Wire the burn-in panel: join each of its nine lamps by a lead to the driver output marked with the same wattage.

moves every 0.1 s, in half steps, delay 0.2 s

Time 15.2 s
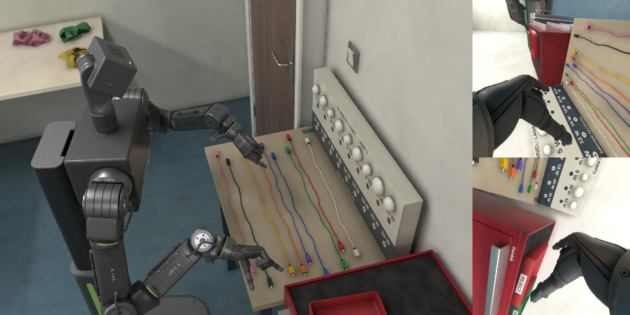C542 R507799457552544427581500559061t513489603i513588604m505537562r492533556l482532551e408805439 L506798579569570520473500596061t513511603i513411604m505463562r492467556l482468550e411793627

B535521521
B544527527
B551532531
B555535533
B557536534
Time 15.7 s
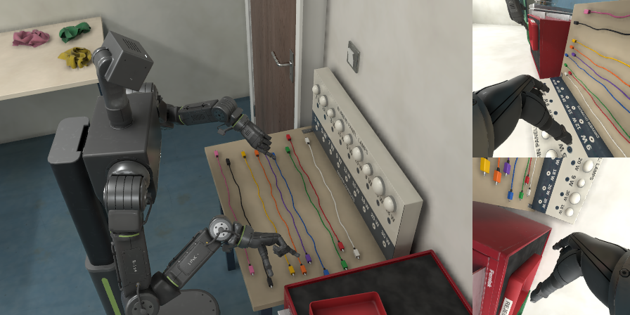C542 R523799471557544430578500563061t513489603i513588604m505537562r492533556l482532551e425805448 L516798593568569524467500594061t513511603i513411604m505463562r492467556l482468550e419793636

B557535534
B554533533
B548529529
B540525525
B531519519
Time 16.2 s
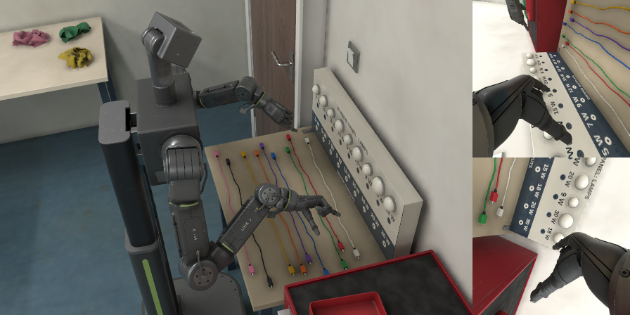C542 R557799507564544437570501572061t513489603i513588604m505537562r492533556l482532551e462805472 L535799627564570531456500590061t513511603i513411604m505463562r492467556l482468550e433793657

B520512512
B509505505
hold
hold
hold
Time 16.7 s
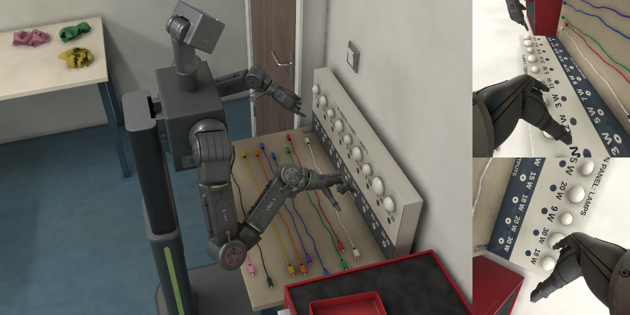C542 R572799527568544441565501576061t513489603i513588604m505537562r492533556l482532551e478805485 L542799645563570535451500587061t513511603i513411604m505463562r492467556l482468550e438793668

hold
hold
hold
hold
hold
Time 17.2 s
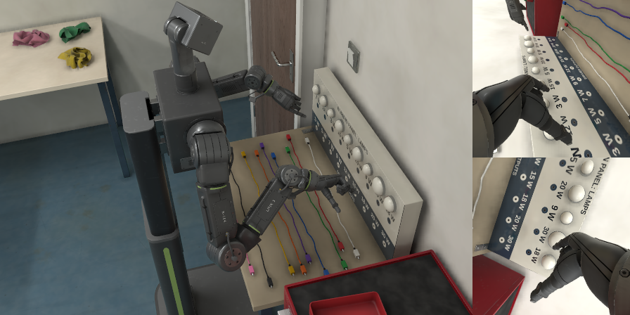C542 R572799526568544441565501576061t513489603i513588604m505537562r492533556l482532551e479805485 L542799644563570535451500587061t513511603i513411604m505463562r492467556l482468550e439793668

hold
hold
hold
R500504500500502500500t500505501i499494501 L500504502500496500500t500495501i500505501
R500508498502504500500t500511501i499489501 L501510504500490500500t500489501i500511501
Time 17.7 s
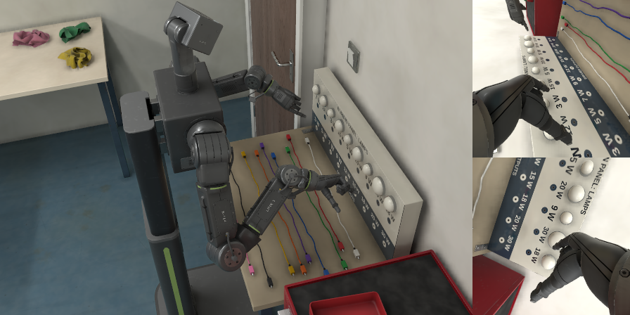C542 R571799526568544441565500576061t513489603i513588604m505537562r492533556l482532551e479805485 L542798644563570535451500587061t513511603i513411604m505463562r492467556l482468550e439793668

R502514498t500513501i500488500 L505520507500484500500t500488501i500513501
R504518499504506503500t500512500 L511528510500478500500t500488500i500513500
R506524499504508503500t500512500i500492499 L512534514500474500500t500488500i500513500
R506528499506512503500t500512500i500489500 L514538516500470500500t500488500i500512500
R508534499506512503500t500512500i500487500 L514540516500468500500t500488500i500512500
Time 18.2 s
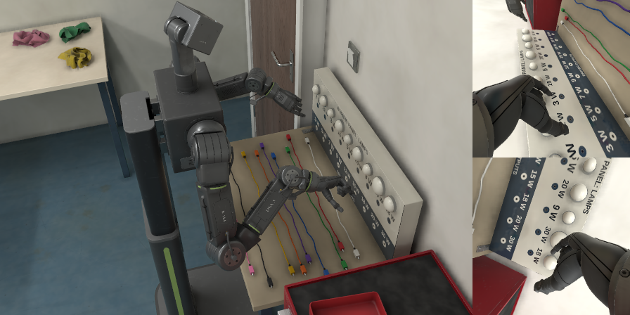C542 R572801526566545440567500574040t513503605i513574605m505537562r492533556l482532551e478806486 L543801645560570540444500583040t513497605i513426605m505463562r492467556l482468550e439795665

R510538499506514503500t500510500i500488500 L516542516502466500500t500490500i500507500
R512544500508516503500t500508500i500495500 L516542516502466500500t500492500i500505500
R512546500508518503500t500502500i500496500 L516542518502466500500t500501500
R514550500509518505500t500501500i500499500 L516542518500466498500t500497499i500508499m500500499r500499499l500500499
R514550500509518505500t500504499i500494499r500500499l500500499 L516542518500468498500t500497500i500502500m500500501l500499500
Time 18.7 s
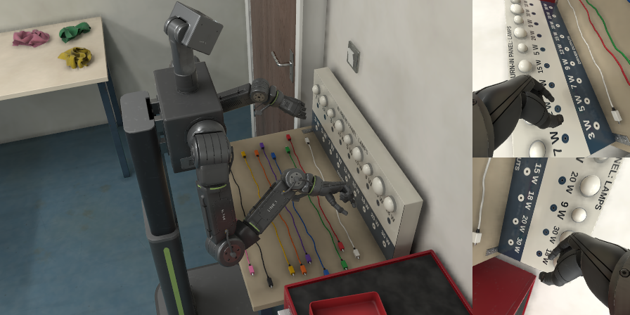C542 R574809525559549436574499568016t513520605i513558605m505537562r492533556l482532551e477808492 L546810650549570553427500568016t513481605i513441605m505463562r492467556l482468550e440803654

R514550498509518505500t500502500i500499500 L516542518500468500500t500494499i500503499m501500500e520526432
R512548498507518505500t500504499i500497499 L516540518500468500500t500499500i500498500m500500501e524524433
R512550498507518505500t501508498i501493498m500500498r500501498l500501499 L516540518500466500500i499499500r500500501e526522433
R514550500508518503500t500499500i500501500m500500501r500500501l500501500e518502519 L516542516502466500500l500501500e529516441
R514550500510518503500t499497501m500500501r500500501l500500501e525500508 L516542516502466500500e528510458
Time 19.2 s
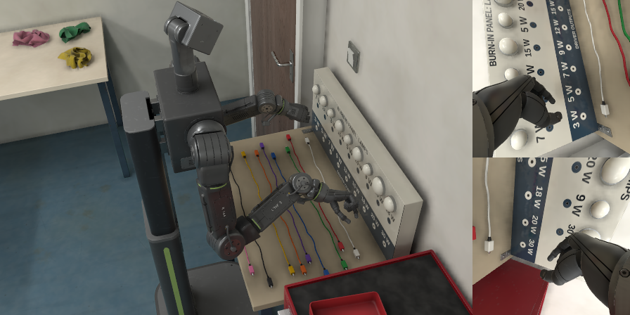C542 R577820525548555432582498557011t513523604i513555605m505537562r492533555l482532550e477810500 L550820655535570563412500548010t513477604i513445605m505463562r492466555l482467550e444808641

R514548498510516503500e527498506 L516542518502468500500e530504474
R514548498509516505500i499502501e527498506 L518542519500468500500e530502486
R512548500507516505500e530496504 L515542520500468500500e533500493
R510546499507518505500e529498510 L516540518500466500500e535498497
R510546497507518505500 L516540516500466500500e536496499
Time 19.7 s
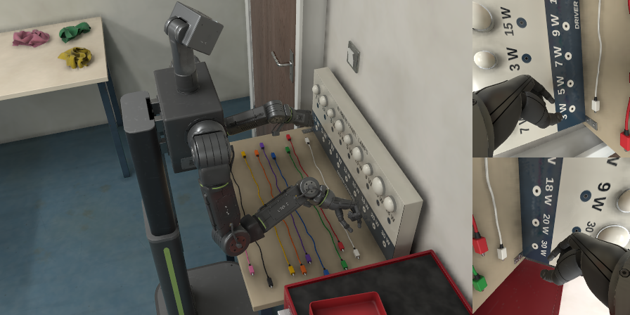C542 R580831525537561430589497545011t512523604i513556605m505537562r492534555l482533550e482811503 L553829659518570570403500525012t513478604i513444605m505463562r492466556l482468550e450811633

R510544499509518505500 L514538516500468498500e538496501
R508542499508516503500 L512540514500468498500e540494502
R506540499508514503500 L510540514500468500500e540494504
R502536498506512503500 L510542512500468500500e544492504
R502532498506510503500 L509542509500470500500e544490506
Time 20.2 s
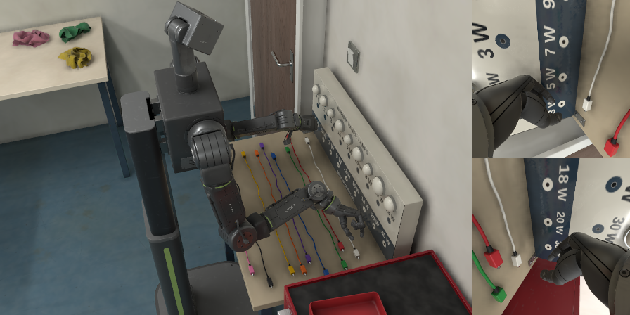C542 R583841525525566429594499533012t512522605i513557606m505537562r492534555l482533550e486810507 L556838663501570572400500501012t513478604i513444605m505463562r492466556l482468550e458810632

R500526500504508503500 L507540507500474500500e540488506
R500520500504506501500 L504532503500478500500e534490501
R498514500502504500500 L500524502500484500500
R498508500 L498514500
L498506500500496500500
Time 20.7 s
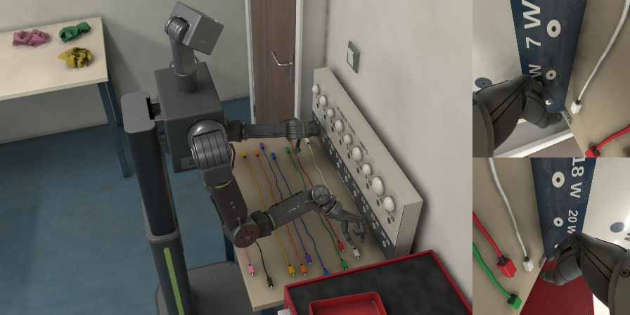C542 R583848525519569430597500526012t512522605i513557606m505537562r492534555l482533550e488810511 L557847665485570570402500480012t513478604i513444605m505463562r492466556l482468550e466808633

hold
hold
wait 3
L498498502
hold
hold
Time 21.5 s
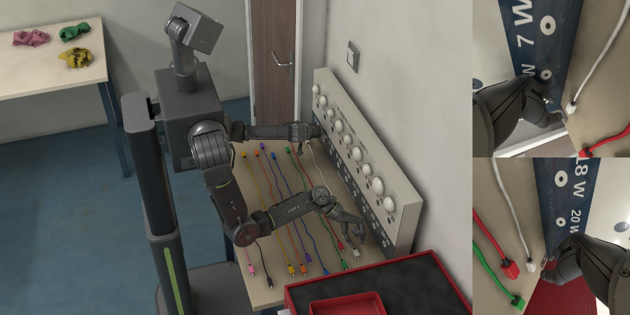C542 R583849525518569430597500525012t512522605i513557606m505537562r492534555l482533550e488810511 L557849665482569570403500475012t513478604i513444605m505463562r492466556l482468550e468808633

hold
R499510494500506500500t500502500i500498500 L495510503500506500500t500498500i500501500e495498518
R499522490500510500500 L493522505500510498500t500496500i500503500r500500499e489496533
R499532490500512502500e518496503 L493534507500512498500t500498500i500501500
R499534494e523494493 L493536507500510500500t500496499i500503499
R501534496500504500500e522494491 L495534505t500501500i500499500
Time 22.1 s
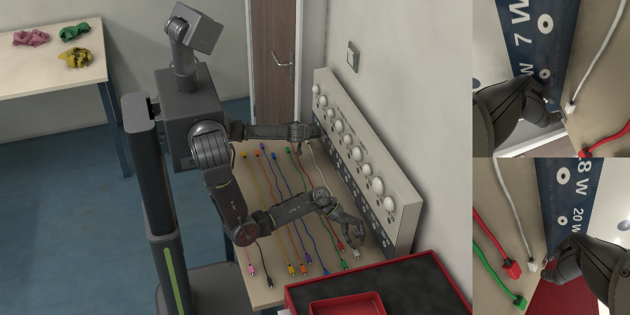C542 R583851524516569430597500522010t512524605i513555606m505537562r492534555l482533550e489810512 L557851666484569570402500478009t513476604i513445605m505463562r492466556l482468550e467807635

R501530496 L498530500
R500520498 L500520498i500499501
R498508500502500500500
hold
Rt500503500i500496500 Lt500498500i500503500
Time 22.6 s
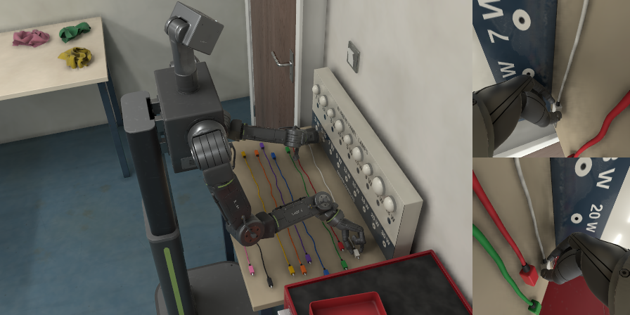C542 R584858523514569429598500519009t513524605i513555606m505537562r492534555l482533550e492809511 L557858667487569571402500482009t513476604i513445605m505463563r492466555l482468550e467807637

Rt500505500i500494500 Lt500496500i500506500
Rt500505500i501493500 Lt500496500
Lt500496500i501506500
Rt500505498i501493497l500500499 Lt500498500i501504499
Rt501510496i502489495m500500497r500500498l501500498 Lt500493498i501509497m500500498r500500499l500499499
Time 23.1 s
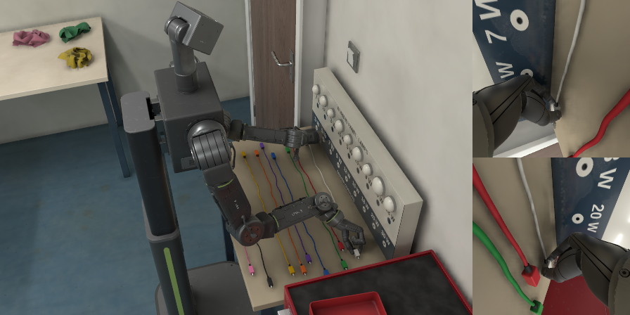C542 R583858523513570430598500519005t513527605i513551606m505537562r492534555l482533550e492809511 L557858667487569571402500482005t513474604i513449606m505463563r492466555l482468550e467807637

Rt501515495i502486494 Lt501488496i502513495m500500497r500500497l501500498
Rt502515495i502488495r500500497l501500498 Lt501486495i502513495l501500498
Rm500500497l501500498 Lt502485495i503514495m500500497l501500498
R499486504r500500498 L497486495r500500498l501500498
R499474510500498500500m500500497r500500498l500500498 L495474489m500500497r500500498
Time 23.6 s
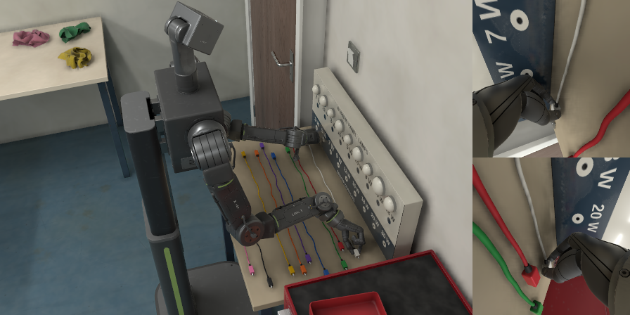C542 R583858523513570430598500519003t512528604i513549605m505537560r492533553l483533548e492809511 L557858667487569571402500482003t513473604i513451606m505463560r492466553l482467548e467807637

R498466516498490502500 L494466483502508502500r500500498l500500498
R497466518493480503500m500500498r500500498l500500498 L493466481503518505500m500500497r500500498l500500498
R497466518491470505500 L491466478505528507500
R497466520491466505500m500500498r500500498l500501498 L491466478505532507500i500515494m500500498r500499498l500499498
R498470516493470505500 L493470481505528507500m500500498
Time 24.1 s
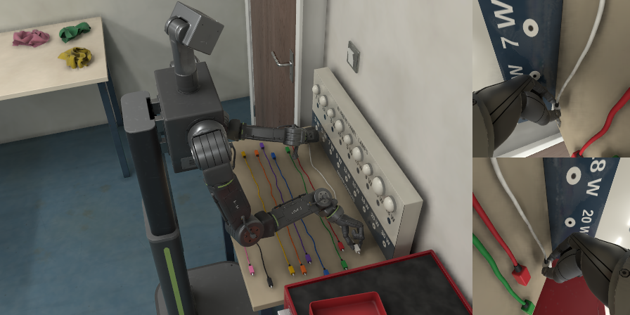C542 R584854525516569429597501524003t513528604i513549605m505537556r492533550l482533545e491810510 L556854664489569572401499486003t513472604i516451606m505463556r492466550l482467545e465807637

R498476514493476503500m500500498r500501499 L494476485505522507500
L495486489
R499494504 L497492495502506502500t503486496i503514495m500499499r500499499l500499499
Rr500501499l500501499
hold
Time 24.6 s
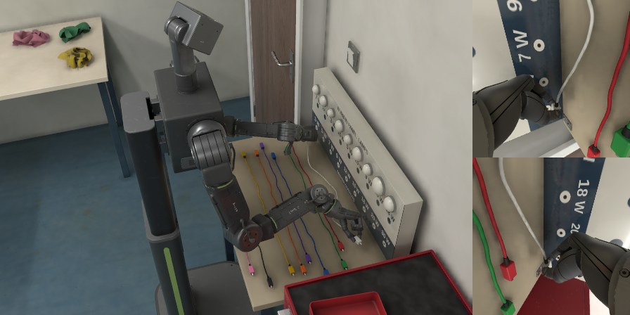C542 R584848529528566430590506542003t513528604i513549605m505537554r492534548l482534544e490809505 L555848661499566575400494505003t513472604i513451606m505463553r492465548l482466543e459807642

hold
R495490505500492502500t503520492i503481492r499501500 L498498488500506500500t503480492i502521490
R492482513497482504500t504525489i505476489 L499496476502514502500t503475488i503526486
R487470522493470505500t504525489i503475488r500501499 L498492455505526507500t504474488i504526486r499499500
R484460530491462507500i502475487r500501499 L498488443507534509500
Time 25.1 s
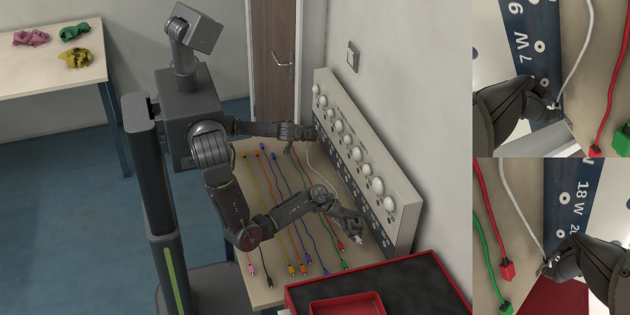C542 R584848529529566430590506543003t513528604i515549605m505537553r492535547l482535543e490809505 L555848660500566575400494506003t514472604i515451606m505462553r492465547l482465543e459807642

R481454536489458506500t506525489 L498488433506540511500i505526487
R481452536489456506500 L500488429506542511500
R481452536489454506500 L501488425506542511500
R480452538489454508500 L500488427506544511500
R481452536489454508500 L498488427506544511500
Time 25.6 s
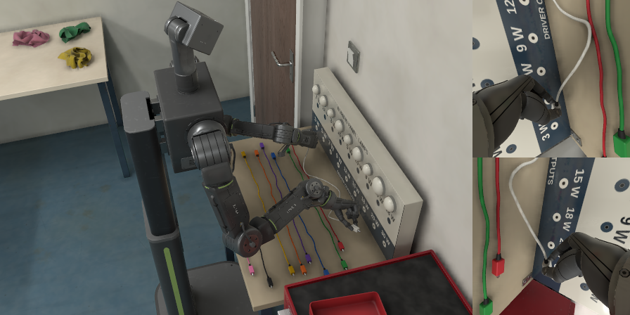C542 R581840536544563436575513565002t513529604i513549605m505537553r492536547l482535543e490808498 L556846649515563576405487529002t515472604i513451606m505462553r491464547l482465543e457807644

R481452536489454508500 L500486427506544511500
R481452536489454508500 L500486427508542511500
R483450536489452506500 L500488429508542513500
R483452536489454506500 L500488429506544513500t502474488
R485454534489454508500 L500488431506544513500
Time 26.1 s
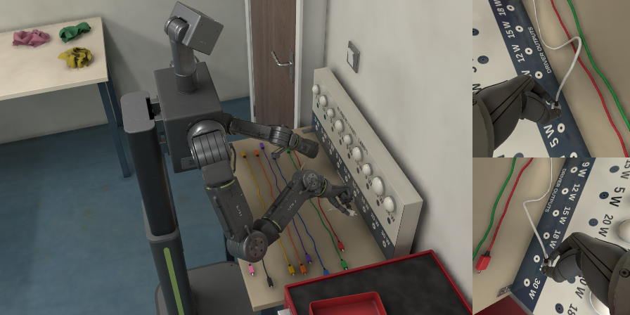C542 R578829544560561449548524584002t514529604i513549605m505537553r492536547l482535542e495804490 L557843633533561572421477556002t515472604i513451606m505462553r491464547l482465543e459805647

R488458531489454508500 L503490438506544511500
R494462527489454508500t502525488i505476488 L506496446506542511500
R502468527489454508500 L514504458506544511500
R512476528489454508500 L523512467506544511500
R529488522489454508500 L535524483506542513500
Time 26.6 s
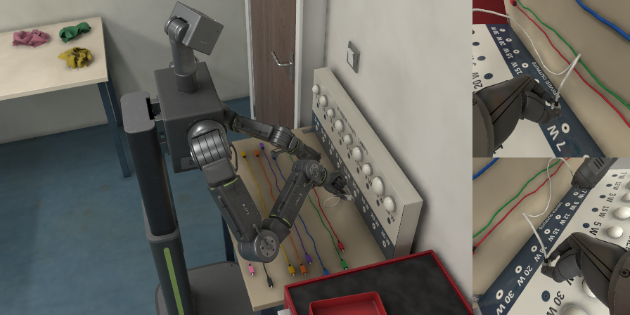C542 R575820552572561466515534593002t514529604i513549605m505537553r492536547l482535542e503798484 L559841618549561562445467577002t514471604i513451606m505462553r491464547l482465543e464803650

R542502518491456507500 L543530498506540511500
R547508511493466505500 L545526509505530509500
R541508510495476503500 L541518512503522505500
R525502506498486502500 L525508510
Lt501474489i505527486
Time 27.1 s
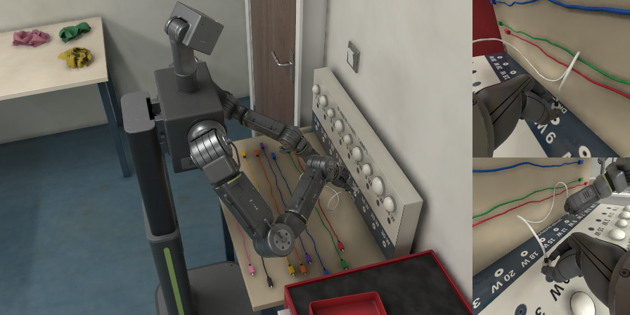C542 R581819557577563486483541590002t514529604i513549605m505537553r492536547l482535542e514791483 L567846614561562549473459587002t514471604i513451606m505462553r491464547l482465543e474798653

R500498500
R498498500500500500500t501524489i505475488
hold
hold
Lt506474488
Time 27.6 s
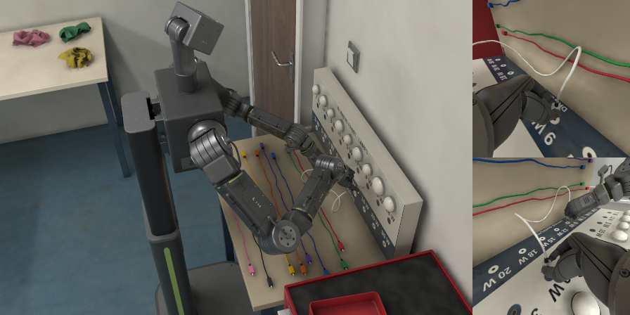C542 R585819558577563490478542588002t514529604i513549605m505537553r492536547l482535542e516790484 L570847615563563546477458588002t512471604i514451606m505462553r491464547l482465543e477796654

hold
hold
R502498502 L504500503500500502500
R509498507 L509500505
R513498508 L513500506
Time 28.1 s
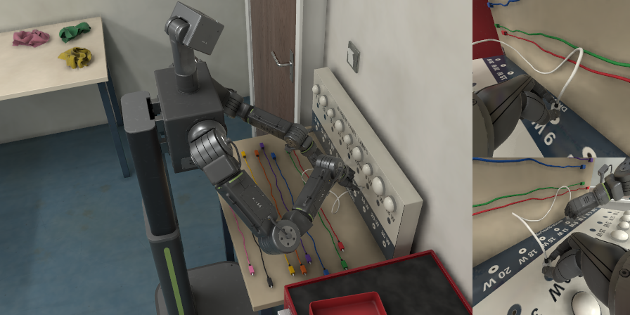C542 R585819558577563489478542588002t513529604i513550605m505537553r492536547l482535542e516790484 L570847615563563546477458588002t511471604i514451606m505462553r491464547l482465543e477796654

R513498508 L512500504
R509498505 L510500503
R508498503 L508498501
R506498501 L506498501t507474488
hold
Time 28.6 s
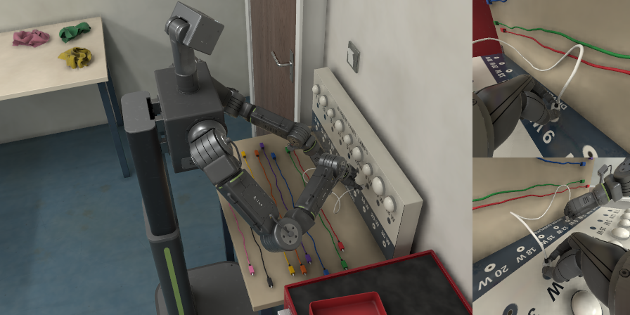C542 R588819560577563489478542588002t513529604i513550605m505537553r492536547l482535542e518789486 L573848616562564546478458588002t511471604i514451606m505462553r491464547l482465543e480795653

hold
hold
hold
R502498498 L502498502
R504496499t503528487i506471484 L504496503t505470485i505530483
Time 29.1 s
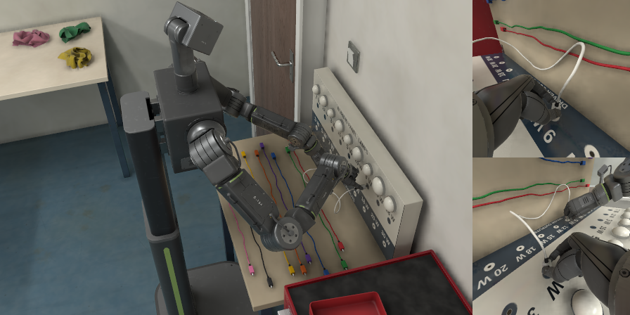C542 R588819560577563489478542588002t513529604i513550605m505537553r492536547l482535542e519789486 L573848616562564546478458588002t514471604i514451606m505462553r491464547l482465543e480795653

R508496499t503529486i507470483 L507496505t506469484i506531482
R514496500 L511498508
R516498500 L513500508
R518500499 L517500510
R520500499 L518500513
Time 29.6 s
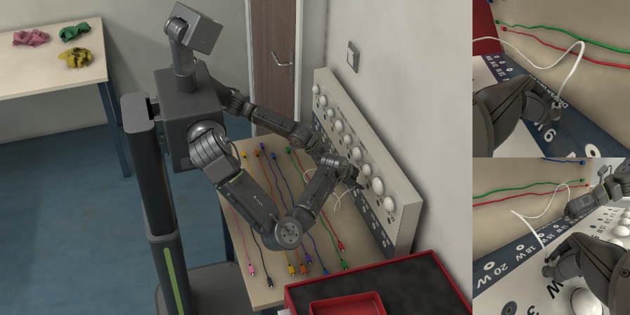C542 R589819560577563489477542588001t513530604i513550605m505537553r492536547l482535542e519789486 L574847617562564546478458588002t515471604i513451606m505462553r491464547l482465543e481795653

R522500499 L520500513t502470484
R522500499 L520500515
R522498501 L520500515
hold
R520500499 Lt501471486
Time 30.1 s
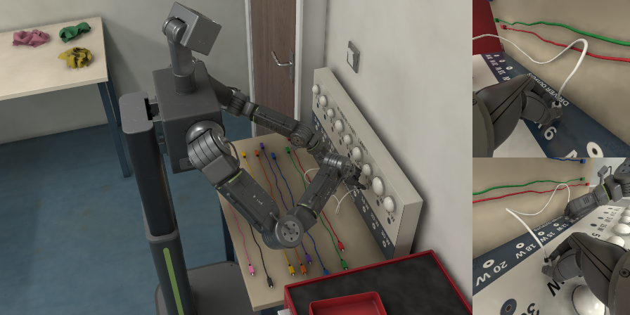C542 R591819560576564490477542588001t514530604i513550605m505537553r492536547l482535542e520788487 L576847617562564545478458588002t516471604i513451606m505462553r491464547l482465543e483794652

hold
hold
R504500501t501515494i503483493 L504500503t500485494i503518493
R490498501t500499500i500499500 L495500495t500500499i500501500
R488498500i500501500 L493500495t500501500i500499500
R490496501t500499500i500501500 L493498495t500501500i500498500
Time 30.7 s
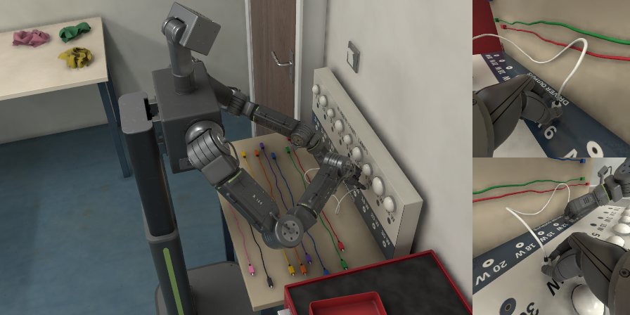C542 R591818560577563490477542588002t515530604i513551606m505537553r492536547l482535542e520788488 L576847617562564546478458588002t516471604i513450606m505462553r491464547l482465543e483794652

R484490502t500499500i499502500 L485490492i500498500
R473482502t500499500i499503500 L478482487t500501500i499497500
R463472505t499494500i499506500m500500502r500499503l500500502 L470472482t499506500i500493500m500502503r500502502l500500502
R457466506t498494500m500499506l500499503 L465466477t498506499i500494499m500501503r500501503l500501503
R459466506r500498506l500498505 L465466477t497504500m500501506r500500504l501502505
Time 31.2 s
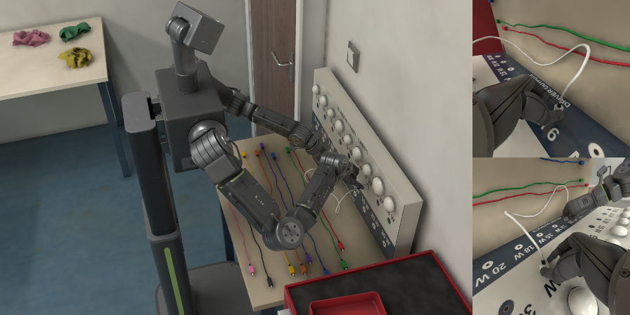C542 R588817560577563490478542588007t515526604i513554606m505537553r492536547l482535543e519789486 L574846616562564546478458588008t516475605i513447606m505462553r491464547l482465543e481795653

R465472505t499499500i500500499m500500503l500499502 L470472482t498500500i500499500m500500504r500501503l500501503
R477482503m500500502r500500503l500500501 L481482489r500500502l500500503
Rm500500503r500500502l501500501 Lt499499500m500500502r500500502l500500502
Rr500500502 Lr500500502
Rl500500501 Lm500500502l501500501
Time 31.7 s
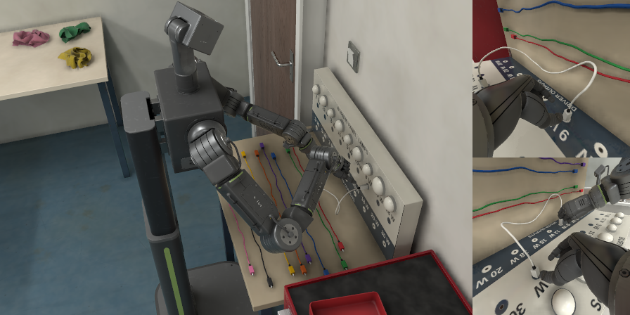C542 R581811561577563489478542588013t513521604i512557605m505536559r492534553l482533547e518789484 L568840611562564546478458588014t513479604i513442606m505464559r491465552l482467548e478795655

Rm500501502l500500501 Lm500500502r500500501l501500501
R496498499500502500500t499501500i500499500l500500502 L496498499t500498500i500502500m500500502r500501502
R490498499500508498500t500504500i501497500m500500501 L488496498498494498500t500496500i500506499r500501501
R482498495505516497500t500501500i500499500 L476494497499486496500t500499500i500502499
R473500492507526495500t500503499i500497499 L461492504497474493500
R466502487511534494500t500499500i499500500 L454490514495466489500
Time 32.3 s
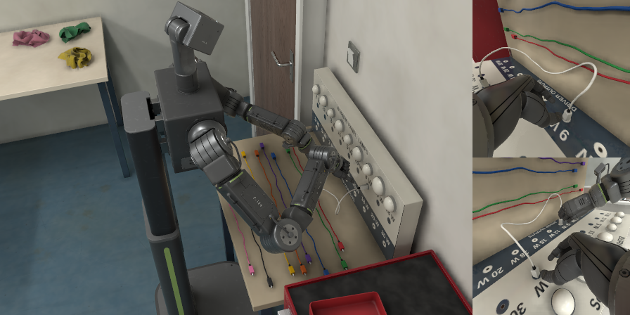C542 R580811561577563488480542589011t513523604i513556605m505536563r492534555l482533550e518789484 L567840611562563547476458588009t513477604i513445605m505464562r491466555l482467550e477796655

R466508483511540494500 L453492530494460487500
R471514480511542492500i500501501 L460496541494458487500
R479522477511542492500 L468500554494456487500
R485528476511542492500 L473502563494456489500
R490534472511544492500 L474504569494456489500
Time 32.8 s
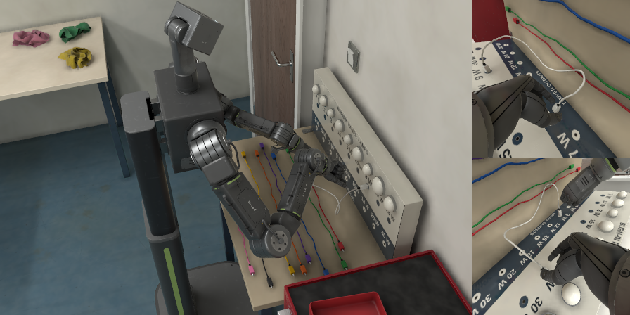C542 R574813557574561473506535593011t513523604i513556605m505536562r492534555l482533550e510794484 L558839617552561559451465580011t513478604i513444605m505464562r491466555l482467550e467800654

R492538471511544494500 L473502573494456487500
R494540469511544494500 L473504575494456487500
R496542469511544494500 L475504575494456487500
R496542469511544492500 L475504573494456489500
R497542467511544492500 L475504573494456489500
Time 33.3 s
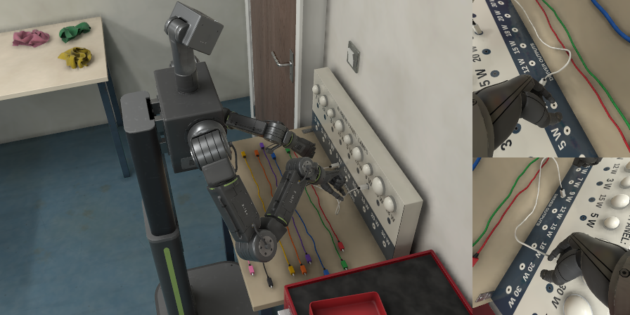C542 R572821550565561455537526589011t513523604i513556606m505536562r492534555l482533550e500801486 L552839632537561570425474561011t513478604i513444605m505464562r491466555l482467550e457803653

R497542467511542492500 L475502573494456487500e474504498
R497542467511542492500 L475502575496456487500
R499542467511544492500 L475502575496456487500
R498542469511544494500e459522545 L475504575494456489500
R498542469511544494500e461520549 L475504573494456489500
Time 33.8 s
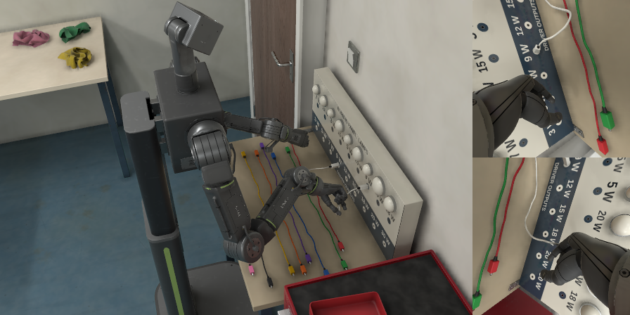C542 R572830543552562442565515575011t513523604i513556606m505536562r492534555l482533550e491806491 L546840648518562576408484535011t513478604i513444605m505464562r491466555l482467550e450804653

R498542471511542494500 L475504573494456489500
R498542473511542492500 L476506567494456487500
R499542478512542490500 L479512562494456487500
R499546480512542490500 L484522552496456487500
R500548484511540492500 L488530543495458489500
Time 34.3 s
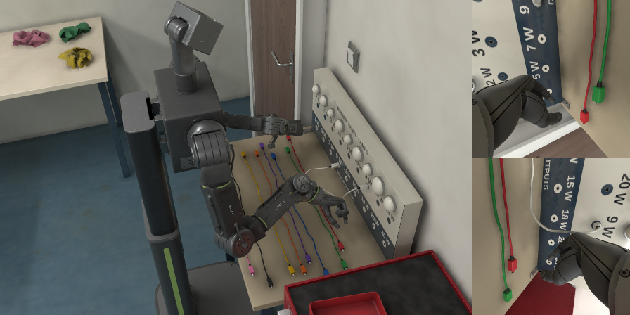C542 R571839536535566433586506551011t513523604i513556606m505536562r492534555l482533550e484809500 L541842664499566575400494504011t513478604i513444605m505464562r491466555l482467550e446804651

R500542488511532494500 L492534529495466491500
R499534494509524495500 L494532515497474493500
R498518498507514497500 L497520506499484496500
R498508500 L498508500
hold
